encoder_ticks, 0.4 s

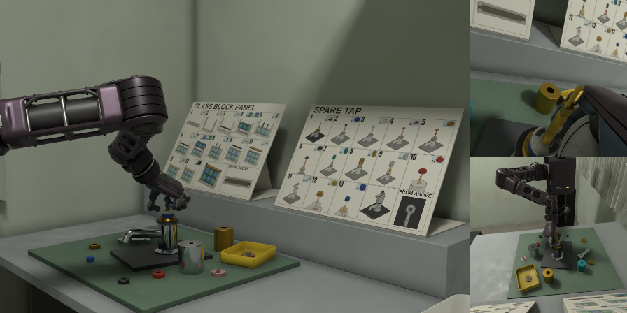R joints 104 34 -119 110 49 -65 128, 559 -85 921, 17 29 -94, 86 -51 0, 25, tips 13 14 91, 13 65 92, 5 37 61, -8 35 52, -18 33 47. Torso joints 622. Camera -186 -1143 1202, 67 74 -11, 74 -67 1
3232,2438,699,3296,2608,1305,3508,25,13,14,91,13,65,92,5,37,61,-8,35,52,-18,33,47,622

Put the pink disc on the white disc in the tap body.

3323,2446,719,3305,2715,1288,3449,25,12,14,91,13,65,92,5,37,61,-8,35,55,-18,34,49,621
